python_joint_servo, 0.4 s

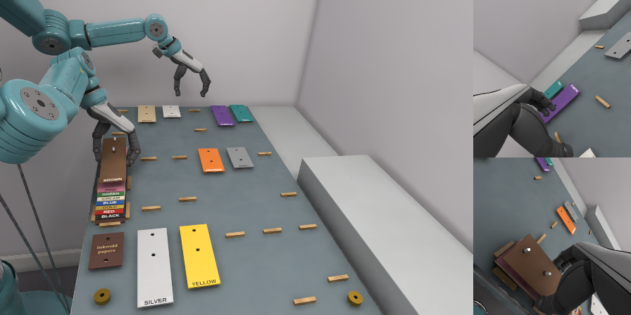R joints 47 -13 -87 77 16 -104 82, 333 97 58, -20 -23 -95, 98 -7 -19, 45, tips 14 16 124, 20 74 125, 4 77 126. L joints 29 35 -10 79 36 -63 2, 559 407 105, 0 0 -100, -100 0 0, 65, tips 15 -7 124, 22 -86 126, 4 -87 126. Torso joints 385. Base. Camera 413 -629 512, 26 81 -52, 97 -24 10
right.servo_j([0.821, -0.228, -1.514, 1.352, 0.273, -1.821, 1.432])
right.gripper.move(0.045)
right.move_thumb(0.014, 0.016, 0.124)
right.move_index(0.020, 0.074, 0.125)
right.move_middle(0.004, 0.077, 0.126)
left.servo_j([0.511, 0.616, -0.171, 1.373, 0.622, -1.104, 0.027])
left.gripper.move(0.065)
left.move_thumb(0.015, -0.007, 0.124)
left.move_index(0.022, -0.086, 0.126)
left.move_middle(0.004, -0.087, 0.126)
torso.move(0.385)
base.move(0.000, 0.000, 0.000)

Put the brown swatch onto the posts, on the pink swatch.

right.servo_j([0.797, -0.240, -1.520, 1.275, 0.297, -1.786, 1.411])
right.gripper.move(0.043)
right.move_thumb(0.016, 0.019, 0.125)
right.move_index(0.021, 0.075, 0.126)
left.servo_j([0.517, 0.615, -0.172, 1.367, 0.624, -1.105, 0.024])
torso.move(0.384)
